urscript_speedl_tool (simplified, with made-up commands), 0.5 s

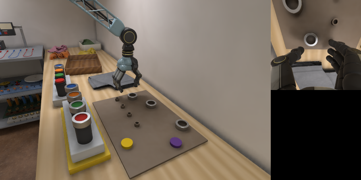R -39 390 804, -1 100 0, -91 -1 -42, 79, tips 0 -52 176, 30 50 178, 0 51 178, -30 50 178. Camera 1279, 1 46 89, 100 -2 0

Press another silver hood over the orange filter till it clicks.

speedl(in_tool([0.037, -0.033, 0.041, 0.00, 0.00, 0.00]), a=5)
rq_move(122)
set_thumb([0.000, 0.000, 0.000])
set_index([0.000, 0.000, 0.000])
set_middle([0.000, 0.000, 0.000])
set_ring([0.000, 0.000, 0.000])
